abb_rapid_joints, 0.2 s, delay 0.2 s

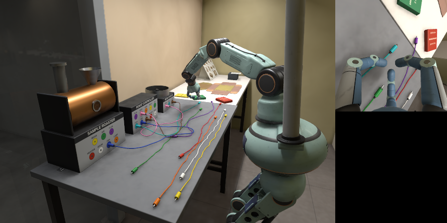R joints 36 60 61 -38 44 153, 488 -523 66, -9 -54 -83, -94 -23 25, 21, tips 0 -18 133, 16 9 132, -16 9 132. Torso joints 287. Base. Camera 4 1033 534, 40 -85 -34, -91 -42 -1
MoveAbsJ [35.8,60.2,60.7,-38.2,44.3,153.1], vmax, fine, tool0;
g_MoveTo 20.7;
Set_thumb [0.0,-18.4,132.5];
Set_index [15.9,9.3,132.3];
Set_middle [-15.7,9.3,132.4];
Set_torso [287.3];
Set_base [0.0,0.0,0.0];

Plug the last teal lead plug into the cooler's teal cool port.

MoveAbsJ [35.1,62.0,59.3,-42.3,45.7,155.3], vmax, fine, tool0;
g_MoveTo 20.8;
Set_thumb [0.0,-18.9,132.6];
Set_index [16.4,9.4,132.8];
Set_middle [-15.7,9.3,132.3];
